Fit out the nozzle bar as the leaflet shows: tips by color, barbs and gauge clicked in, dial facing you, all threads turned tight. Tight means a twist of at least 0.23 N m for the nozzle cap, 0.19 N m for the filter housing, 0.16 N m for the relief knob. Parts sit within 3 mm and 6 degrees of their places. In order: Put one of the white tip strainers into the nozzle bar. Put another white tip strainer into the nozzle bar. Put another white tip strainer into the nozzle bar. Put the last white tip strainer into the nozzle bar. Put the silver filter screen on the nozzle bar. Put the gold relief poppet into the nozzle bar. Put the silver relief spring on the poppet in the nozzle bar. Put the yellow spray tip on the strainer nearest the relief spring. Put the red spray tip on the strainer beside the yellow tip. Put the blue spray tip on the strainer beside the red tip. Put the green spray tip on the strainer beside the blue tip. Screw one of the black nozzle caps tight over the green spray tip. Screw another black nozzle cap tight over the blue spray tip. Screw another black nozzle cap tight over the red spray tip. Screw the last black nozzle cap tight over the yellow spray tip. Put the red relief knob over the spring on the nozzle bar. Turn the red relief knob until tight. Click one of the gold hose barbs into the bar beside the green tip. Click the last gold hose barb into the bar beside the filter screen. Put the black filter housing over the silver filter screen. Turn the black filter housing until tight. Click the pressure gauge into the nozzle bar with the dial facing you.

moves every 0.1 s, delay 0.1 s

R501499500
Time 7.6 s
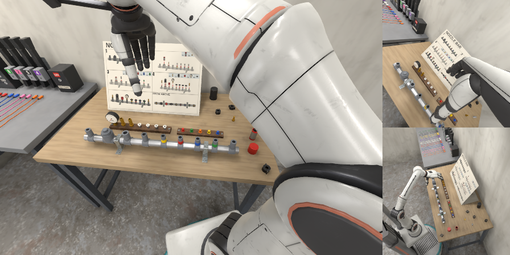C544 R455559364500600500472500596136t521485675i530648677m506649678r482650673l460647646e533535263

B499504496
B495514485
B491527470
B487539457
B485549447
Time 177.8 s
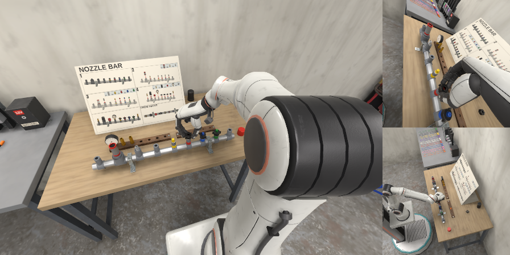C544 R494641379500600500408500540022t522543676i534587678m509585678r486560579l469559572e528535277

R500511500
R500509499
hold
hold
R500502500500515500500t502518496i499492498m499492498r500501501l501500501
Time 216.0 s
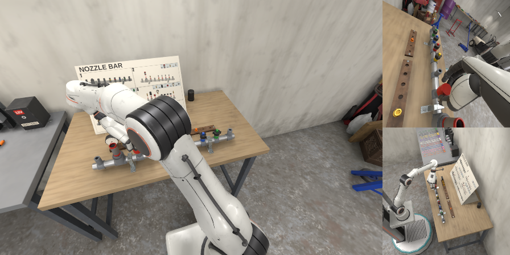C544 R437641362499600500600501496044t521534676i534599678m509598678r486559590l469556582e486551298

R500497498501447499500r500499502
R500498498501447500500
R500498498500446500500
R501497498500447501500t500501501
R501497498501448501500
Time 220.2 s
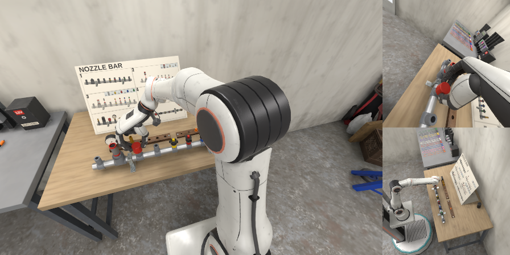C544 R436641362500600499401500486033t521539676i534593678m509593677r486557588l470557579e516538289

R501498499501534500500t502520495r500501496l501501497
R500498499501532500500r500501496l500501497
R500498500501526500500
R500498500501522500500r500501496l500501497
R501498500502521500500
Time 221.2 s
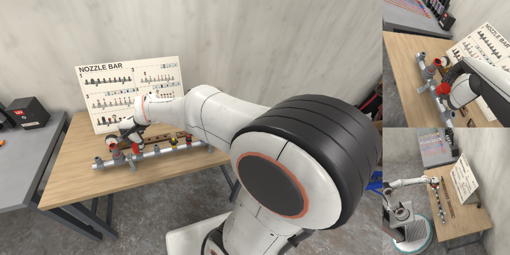C544 R436641362500600499426500567033t521538676i534592678m508592677r486560580l469560572e525535272

R500498499500517500500
R499498500500517499500
R499498500501518499500
R500498499501520499500
R500498500500521500500
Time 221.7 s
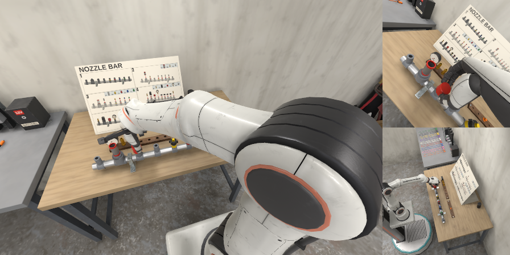C544 R436641362500600500453500588032t520538676i534592678m508592677r485561579l469560572e525535271

R499498500500522500500
R499498500500523499500
R499498500500530499500
R499498500500539499500
R499499500500547499500
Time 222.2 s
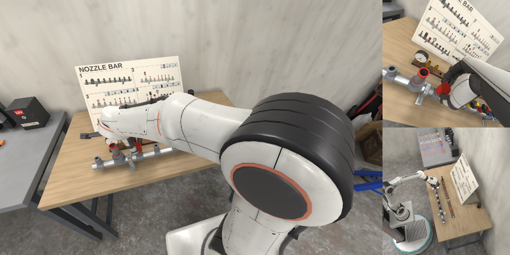C544 R436641362499600499500501600032t519538676i534592678m508592677r485561579l469560572e517535276

R499499500500550499500
R499499501500552498500
R500499501499553498500t506520495
R500499501499554499500
R500499501499554499500
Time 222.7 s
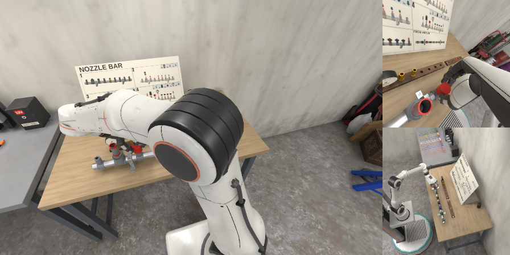C544 R436641362499600501582500557032t519539676i534592678m508592677r485561579l469560572e494544290

R501499501499555500500
R501499501499553500500
R501499501499554500500
R501500501499554501500
R502500501499553501500
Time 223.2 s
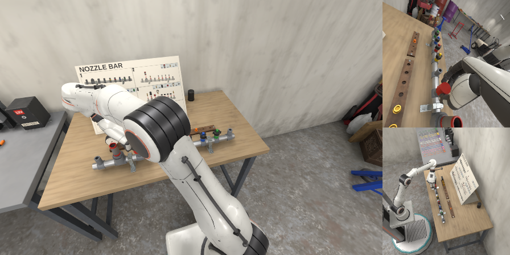C544 R436641362501600502591500459032t520539676i534593678m508593677r485561579l469560572e482558308

R502499500498549501500
R502499500499546502500t507520495i498489497
R502499500499544502500
R502499500499543502500
R502499500500535502500
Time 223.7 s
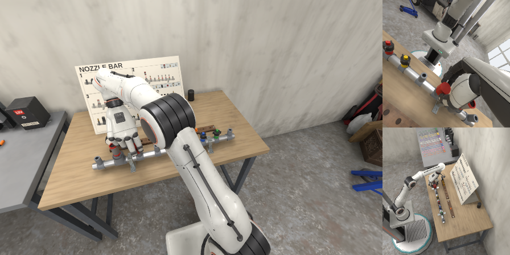C544 R436641362501600500526500403032t521539676i534593678m508592677r485561579l469560572e489559315

R502499500500518502500
hold
hold
Rt503516496i499490497m500494498
Rt501506499i500496499m500498499
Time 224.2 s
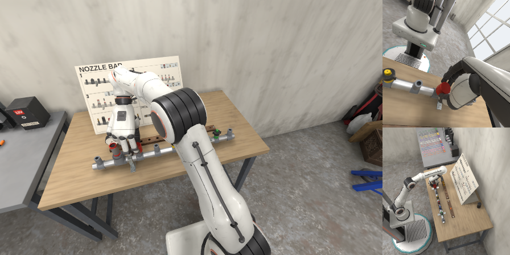C544 R436641362500600500502500400033t522539676i534593678m508592677r485561579l469560572e492557315

Rt500499500i500501500m500501500l500500501
Rt500499500m500501500l500500501
R502499500500499500500t500498500i499502500m500502500l501500500
R502499500500496500500t500498500i500502500m500502500l501500500
R501500499500481500500t500497500i500503500m500503500
R501500499499465500500
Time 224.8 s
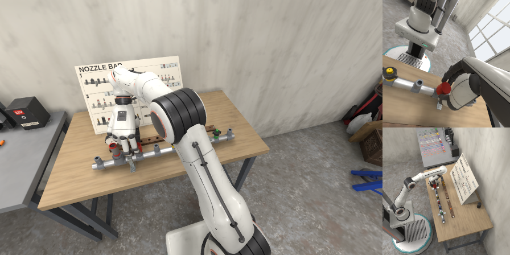C544 R436641362500600500515500401040t521535676i534597678m508597677r485561579l469560572e490558315

R500499499499457500500i500501500
R500499498500455499500i500501500r501497504l501497504
R500499498501453499500m501501500r501497509l500498504
R500499498500449499500r501498506l500497507
R501499499500447499500r500499503l500499504
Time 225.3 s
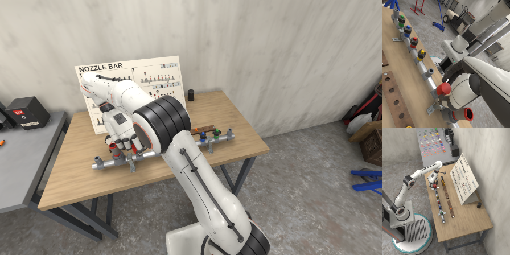C544 R436641362499600500585501448043t521534676i534599678m509598677r486558587l468557577e483558308

R501499499500447498500r500500503l501500502
R500498498501446499500l501500502
R500498498501445499500r500500503l501500502
R501498498501446500500r499500503l501500502
R500498498501448500500r499500503l501500502
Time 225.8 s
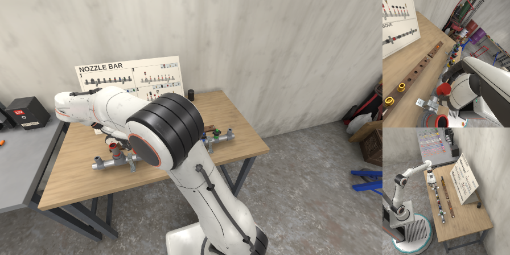C544 R436641362500600499589500545043t521534676i534599678m509599677r486558591l469556581e492545291

R500498498501447500500r500500503l500500502
R501498498501448500500l500500502
R501498498500449500500l500499502
R502498498500450501500l501499501
R502499499501453502500
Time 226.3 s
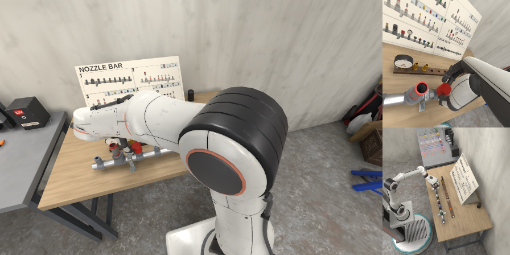C544 R436641362501600499503501600043t521534676i534599678m509599677r486558594l470555584e515536277

R502498499501462502500
R502498499500473501500
R502499499500477501500
R502499500500478501500
R501498500500479502500
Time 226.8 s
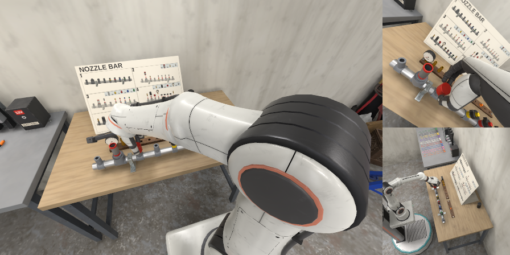C544 R436641362501600500457501590043t521534676i534599678m509599677r486558594l470555584e524535272

R501499500500480502500
R502499501500482501500
R502499501500483501500
R502499501500483501500
R502499500500484501500
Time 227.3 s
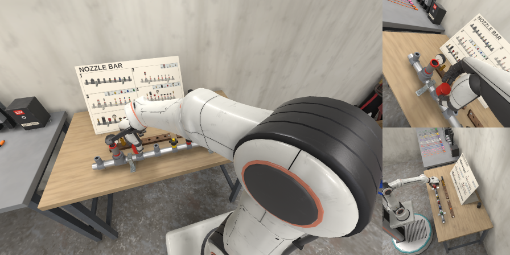C544 R436641362501600500428500570043t521534676i534599678m509599677r486558594l470555584e525535272

R501499500500484501500
R501499500499481500500
R501500500499480500500
R501500500499480501500
R501499500499479501500
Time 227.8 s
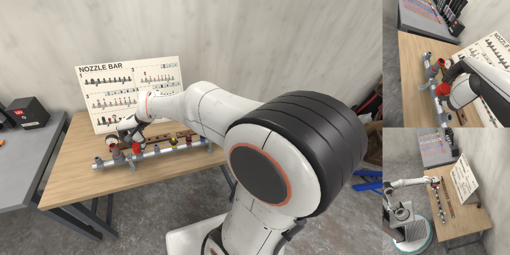C544 R436641362501600501408501540043t521534676i534599678m509599677r486558594l470555584e522535276

R501499500499478501500
R501500500499472500500
R501500500499466500500
R501500500499467500500
R502500500499481500500
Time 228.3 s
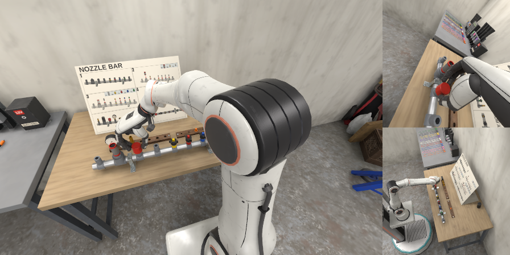C544 R436641362500600501401500486043t521534676i534599678m509599677r486558594l470555584e516538288

R501500500498493500500
hold
hold
R502499499500501500500t500503500i500496500m500498501
Rt500505500i500494500m500496501
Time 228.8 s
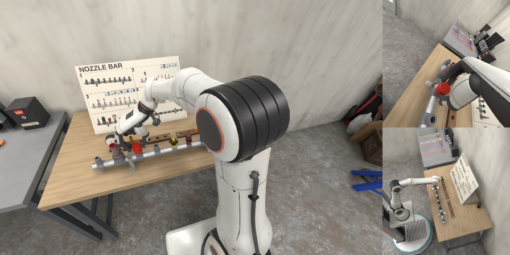C544 R436641362500600500402500481040t521536676i534597678m509598678r486558594l470555584e515538291

Ri500494500m500495500
Rt500499500i500494500m500494500
Ri500499500m500494500
Rt500505499i499496499m500499499
Rt501514498i499493498m500497498r500500497l500501498
Rt502521495i499490497m500493496r500500496l501500496
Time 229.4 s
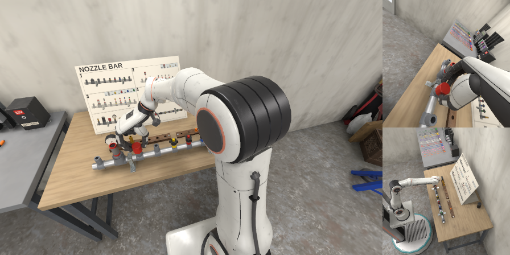C544 R436641362500600500402500481035t521536677i534593679m509593678r486558593l470555584e515538291

R501499499500503500500t502518496r500500496l501501496
R501499499500517500500i498489497m500492497r500500496l501501496
R501499499500530500500t502514497i498491498m499493498r500500496l501501496
R501498499501535500500t502516496i498490498r500501496
R501498499501530501500t502518495i499489497m499492497r499501496l500501497
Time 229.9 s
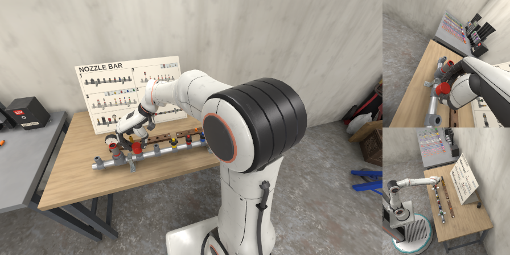C544 R436641362501600499401501511033t521538677i534593678m509592678r486557586l470557578e519536282

R501499499501524501500t502520495i499488497m500491497r499501496l500501497
R500499499501521500500t503521495r499501496l500501497
R500498499501521500500r500501497l500501497
R500498499501521500500r500502498
R500498499501519500500
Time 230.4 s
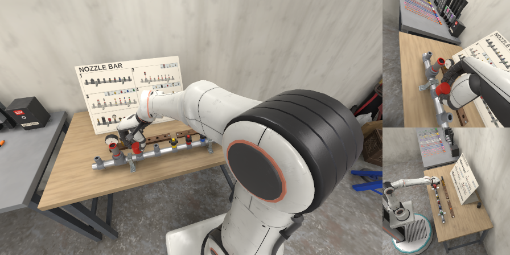C544 R436641362500600499415501553033t520538677i535593678m509592678r486559581l469559573e524535274

R500498499501517500500r499502499
R500498499501517500500
R499498499501517500500
R499498499501517500500
R499498499500517499500
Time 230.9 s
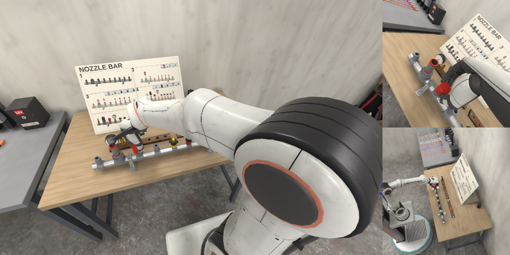C544 R436641362500600499440500580033t520538677i534592678m509592678r485561580l469559572e525535271

R499498499500519499500t505521495r500501499
R499499499501521500500
R499498499501522500500
R499498499500522499500
R499499500500525499500
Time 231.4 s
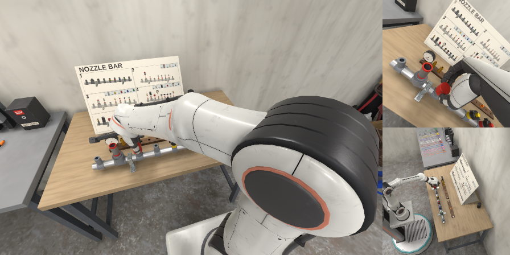C544 R436641362500600499475501597033t520538677i535593679m509592678r486561580l469559572e523535272

R498499500500535500500t506521495i498488497
R498499500501545500500
R498499500501550499500
R498499500500550499500
R498499501499552499500
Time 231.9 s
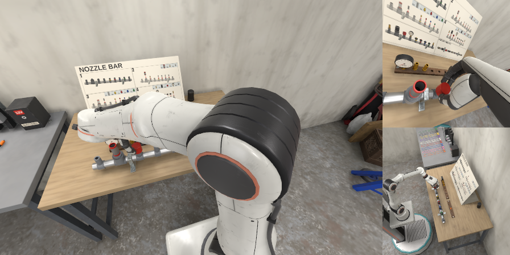C544 R436641362499600501545500589033t520538677i534592679m509592678r486561580l469559572e506538282

R499499501499554499500
R499499501499553499500
R499499501499554499500
R500499502499554500500
R501500502500553500500
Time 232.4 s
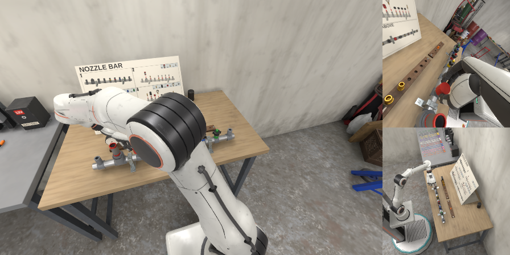C544 R436641361500600500600500509033t520539677i534593679m509593678r486561580l469559572e485552299

R501500502500554500500
R501500502499554501500t507521494i497487496
R502500502499550501500
R502500501499546501500
R502500501500546501500
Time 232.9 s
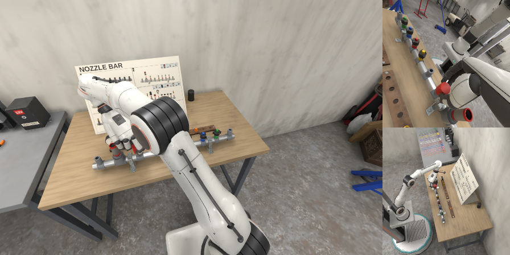C544 R436641361501600501563500423033t522539677i533593679m509592678r486561580l469559572e484561313

R503499501500545501500
R503499501500541502500
R503499501500527502500
Rt504521495
hold
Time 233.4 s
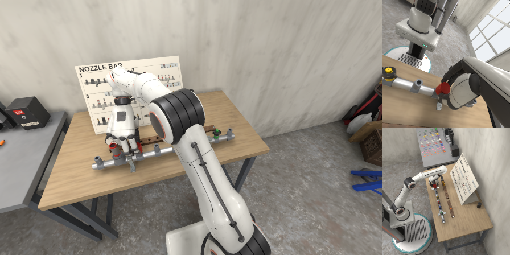C544 R436641362501600500502500400033t522539676i533593679m509592678r486561580l469559572e492557315

R502499500500500501500
Rt503517496i499489497m500493498
Rt501506499i500496499m500497499
Rt500499500i500501500m500501500
R503500500500499500500t500499500
Rt500498500i499501500m500502500
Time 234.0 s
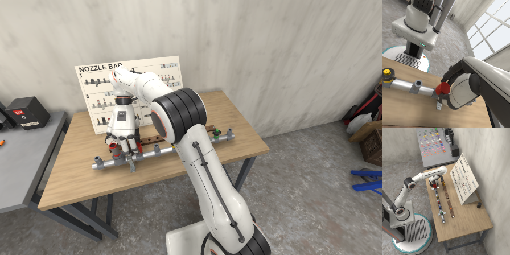C544 R436641362500600500502500400036t522537677i534595679m509593678r486561580l469559572e492557315

R502499500500499500500t501498500i500502500m500502500
R501499500500497500500t501496500i500504500m500504500
R501499499500483501500t500497500
R501499499500467500500t500499500
R500499499501458500500t499501500r500497504l500500504
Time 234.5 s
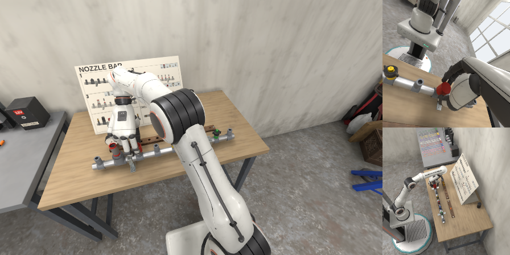C544 R436641362499600500521500402044t522533677i533599679m509598678r486561580l469559572e488559315

R500500499500455499500r501498505l500498505
R501499498500453499500i500499499r501497509l500497509
R500499499500450499500r500500506l500499505
R500499499501447498500r499500505l500501504
R500499499501447498500r499500503l501500502
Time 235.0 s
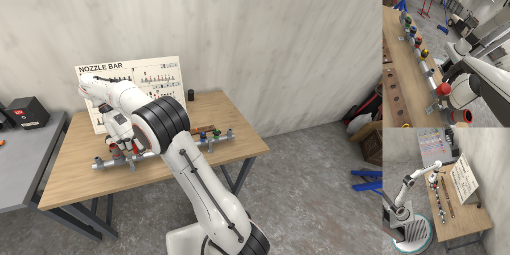C544 R436641362499600499589501455043t522534677i533598678m509598678r486558589l469557581e483557305

R501498498501448499500r500500503l501500502
R501498499501447500500r500500502
R501498499501447500500r500499502l501499502
R500498498501446499500
R500497498501447500500r500499501
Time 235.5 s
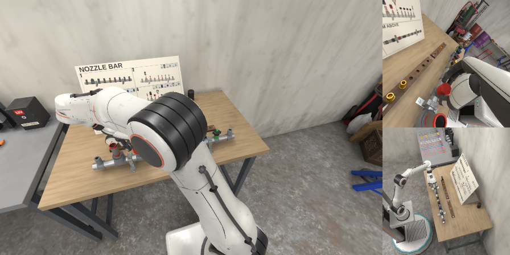C544 R436641362500600499580500560043t521534677i533598678m509598678r486557593l470556584e496543288

R501498498501448501500
R501498498501449501500
R501498498501449501500
R501498499501453501500
R502498499501461501500
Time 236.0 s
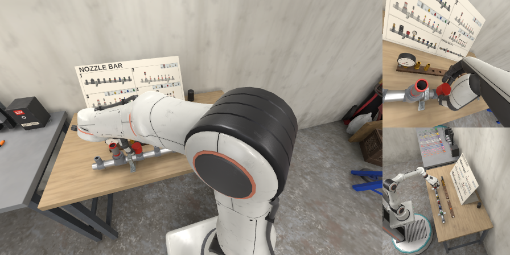C544 R436641362501600499496501600043t521534677i533598678m509598678r486557593l470556584e518535275

R502498499500472502500
R502499499500476502500
R501499500500477501500
R501498500500478501500
R502499500500481501500
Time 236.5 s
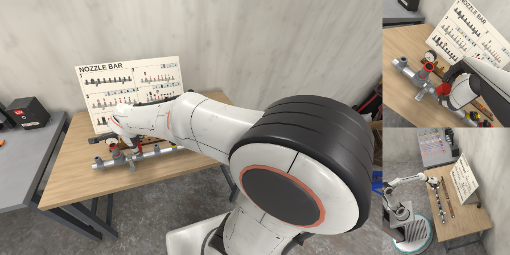C544 R436641362501600500454501589043t521534677i533598678m509598678r486557593l470556584e525535271

R502499501500482502500
R501498501500483502500
R502498501500484501500
R502499500500484501500
R501500500500483501500
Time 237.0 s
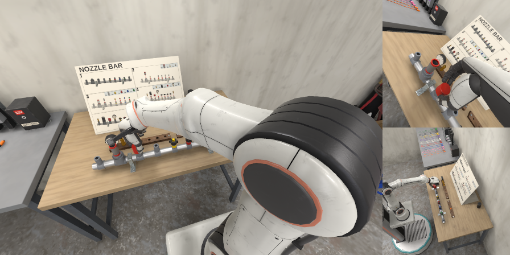C544 R436641362501600500427500568043t521534677i533598678m509598678r486557593l470556584e525535272

R501499501499482500500
R501499500499481500500
R501499500499479501500
R501500500499479501500
R501500501500479501500
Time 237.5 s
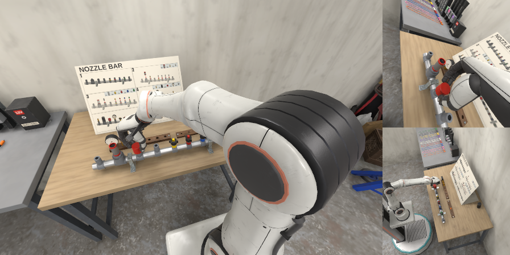C544 R436641362501600500407500537043t521534677i533598678m509598678r486557593l470556584e522535278

R501500500500474500500
R501500500499467500500
R501500500499466500500
R502500500499477500500
hold
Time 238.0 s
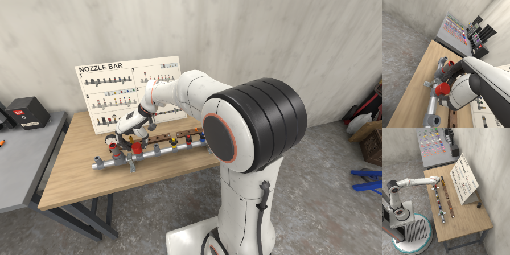C544 R436641362500600501401500484043t521534677i533598678m509598678r486557593l470556584e516538290

hold
hold
Rt500503500i500498500m500497500
Rt500506500i500496500m500495500
Ri500496500m500495500
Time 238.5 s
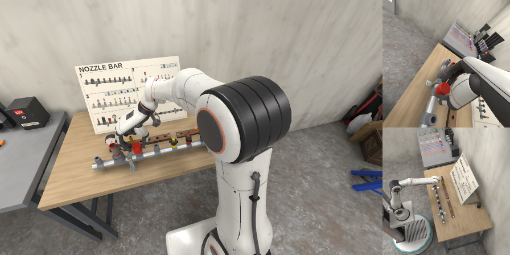C544 R436641362500600500402500481038t522537677i533596678m509596678r486557593l470556584e515538291

Rt499500500i500496500m500494500
Rt500499500i501500500m500494500
Rt500506499i500499500m500498499
Rt501514497i499496499m500497498r500501497l500500497
Rt501519495i499493498m500494496r500500496l501500496
R501499500500502500500t501514496i499494498m500494497r500500496l501501496
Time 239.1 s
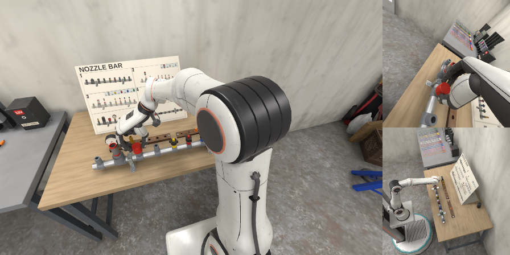C544 R436641362500600500402500481034t521539677i533594678m509593678r486557592l470556583e515538291

R500499500500515500500t501514497r500500496l501501496
R500498499500529500500t501514497i499494499m500493498r500500496
R501498499501535501500t501516496i499493499r500501496l501501497
R500498499501531501500t501519495i499492498m500492497r500501496l500501497
R500498499501525500500t502521495i499492498m500491497r500501496l500501497
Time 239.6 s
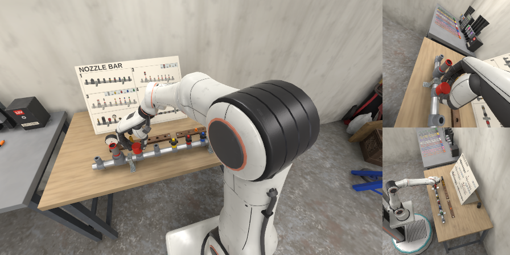C544 R436641362500600499403500522033t521539676i534594678m509592678r486558585l470557577e521536280

R500498499501522500500r500501496l500501497
R500498499501522500500l500501497
R500498499501521500500r499502498l500501498
R500498500501518500500
R499498500501517500500
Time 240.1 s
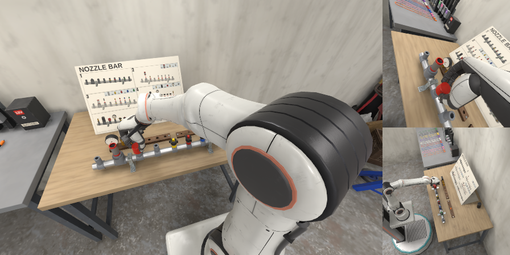C544 R436641362500600499422501562032t521539677i534594678m509592678r486560580l469559573e524535273

R499498499501517500500r500502499
R499498499501516500500
R499498500501517500500
R499498500500518499500
R499498499500518499500t505521495
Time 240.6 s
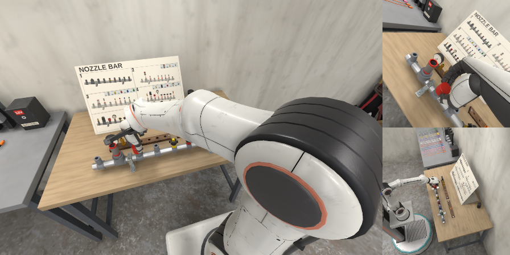C544 R436641362500600499446501584032t520539677i534593678m509592678r486561580l469559572e525535271

R499498500501519500500
R499498500501520500500
R499498500501520499500
R499499500500527499500
R498499500500537499500
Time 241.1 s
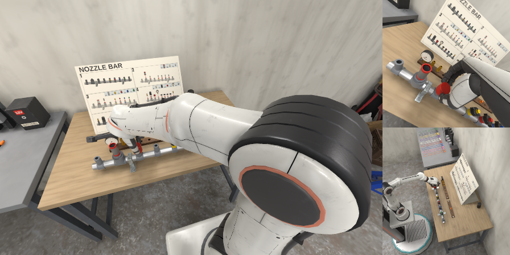C544 R436641362500600499478500598032t521539677i534594678m509592678r486561580l469559572e521535273

R498499500501544499500
R498499501501547499500
R499499501500549499500
R499499501500550499500
R499499501499551499500
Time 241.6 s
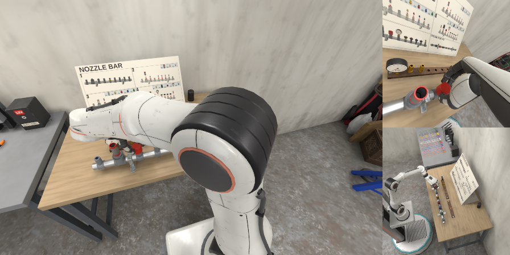C544 R436641362499600500561500580032t521539677i534594678m509592678r486561580l469559572e501540284

R500499502499550499500
R500499502499551499500t505520495i498491498m499490496
R501499502499550500500
R501500502499551500500
R501500501499551500500
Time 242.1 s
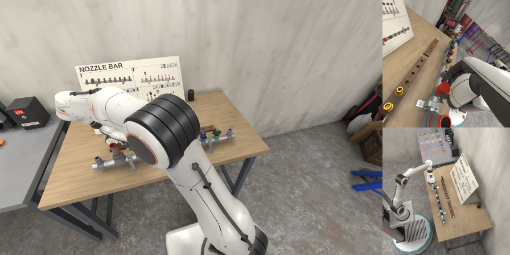C544 R436641362500600501600500496032t521540677i533594678m508592678r486561580l469559572e484554301

R502500501499550500500
R502500501499551501500
R502500501499548501500
R502500501499546501500
R502500500499539501500
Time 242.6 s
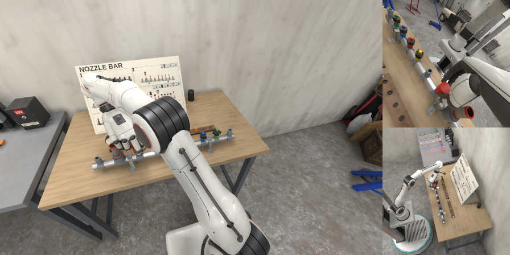C544 R436641362501600500549500413032t522540677i533594678m508592678r486561580l469559572e485561314

R503499500500522501500
hold
hold
Rt503518495i499492497m500492497
Rt501508498i500496499m500496499
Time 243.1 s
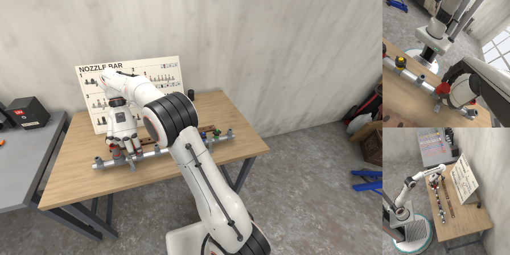C544 R436641362500600500531500405033t522539677i534594678m508593678r486561580l469559572e488560315

Rt500499500i500501500m500501500
R502499500500499500500t500499500
Rt500499500i500502500m500502500
R502500499499496500500t500498500i500502500m500502500
R502500499499480500500t501496500i500504500m500503500
R501499499500464500500t500495500i500502500m500504500r500497504l501498505
